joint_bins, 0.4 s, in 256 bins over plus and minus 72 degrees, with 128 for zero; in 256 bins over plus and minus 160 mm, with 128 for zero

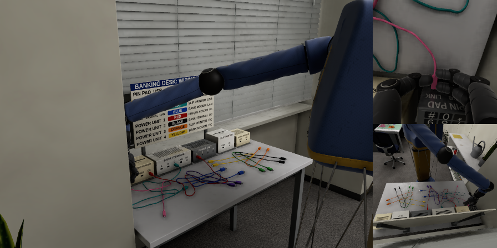R joints 76 -7 -105 33 -69 -1 63, 969 91 27, 8 -3 -100, 36 93 0, 4, tips 0 -15 158, 15 10 159, -15 13 160. Torso joints 858. Camera 118 1081 721, 44 -85 -29, -89 -45 -2

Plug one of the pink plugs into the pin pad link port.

127 124 127 118 128 131 126 0 128 128 128 128 128 128 128 128 128 128
